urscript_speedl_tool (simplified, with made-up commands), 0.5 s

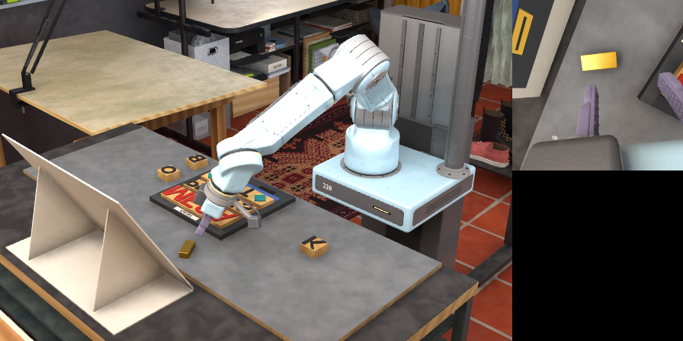R -125 778 1266, -44 90 7, 14 -1 99, 62. Base. Camera 855, -1 45 89, 100 1 0

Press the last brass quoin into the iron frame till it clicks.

speedl(in_tool([-0.006, -0.052, 0.015, -0.06, 0.24, 0.13]), a=5)
rq_move(35)
set_base([0.000, 0.000, 0.000])
